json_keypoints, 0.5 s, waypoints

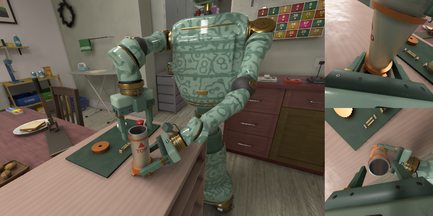R 629 -119 149, -1 0 -100, -87 50 0, 74. L 628 -118 25, 52 -74 -42, -82 -57 0, 71. Base. Camera 960 111 379, -85 -37 -38, -38 92 -6
{"right": {"points": [629.8, -119.2, 269.1, 669.9, -143.0, 148.9, 588.2, -95.7, 149.3]}, "left": {"points": [565.5, -28.5, 75.3, 590.3, -143.9, 24.8, 664.9, -91.9, 24.6]}, "base": [0.0, 0.0, 0.000]}

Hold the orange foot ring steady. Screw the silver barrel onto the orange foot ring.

{"right": {"points": [629.9, -118.5, 269.3, 667.7, -91.6, 149.0, 590.9, -146.5, 149.7]}, "left": {"points": [565.4, -28.8, 75.1, 594.4, -141.1, 24.2, 660.8, -94.8, 24.3]}, "base": [-0.1, 0.0, 0.000]}
